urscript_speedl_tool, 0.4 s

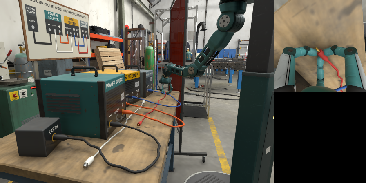R 234 346 1462, 0 100 0, 29 0 -96, 17, tips 0 -18 135, 16 9 136, -12 7 135. Base. Camera 344, 0 22 98, 100 1 0

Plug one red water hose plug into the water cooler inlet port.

speedl(in_tool([0.001, 0.000, 0.001, 0.00, 0.00, 0.00]), a=5)
rq_move(216)
set_thumb([0.000, -0.013, 0.004])
set_index([0.013, 0.009, 0.007])
set_middle([-0.011, 0.006, 0.004])
set_base([0.000, 0.000, 0.000])
